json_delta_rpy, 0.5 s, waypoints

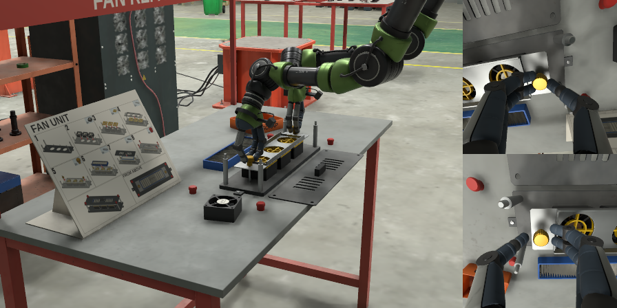R 579 -174 89, 1 1 -100, -9 100 1, 34, tips 0 -26 145, 12 24 146, -12 26 147. L 583 171 91, 1 -1 -100, 27 96 -1, 15, tips 0 18 144, 12 -14 145, -12 -13 144. Base. Camera -131 1616 647, 45 -83 -32, -88 -47 -1

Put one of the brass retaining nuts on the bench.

{"right": {"position": {"x": -0.9, "y": 0.5, "z": 1.1}, "rotation": {"roll": -0.4, "pitch": 0.3, "yaw": -65.6}, "grip": 0.26, "thumb": {"thumb_x": 0.0, "thumb_y": 0.0, "thumb_z": -0.5}, "index": {"index_x": 0.0, "index_y": 0.6, "index_z": 0.1}, "middle": {"middle_x": 0.0, "middle_y": -0.6, "middle_z": 0.1}}, "left": {"position": {"x": -4.3, "y": 0.5, "z": 1.9}, "rotation": {"roll": 0.6, "pitch": 0.7, "yaw": 59.6}, "grip": 0.00, "thumb": {"thumb_x": 0.0, "thumb_y": -23.3, "thumb_z": -11.2}, "index": {"index_x": 0.0, "index_y": 15.3, "index_z": -6.5}, "middle": {"middle_x": 0.0, "middle_y": 13.3, "middle_z": -5.6}}, "base": {"forward": -0.4, "left": 0.1, "turn_left": 0.0}}
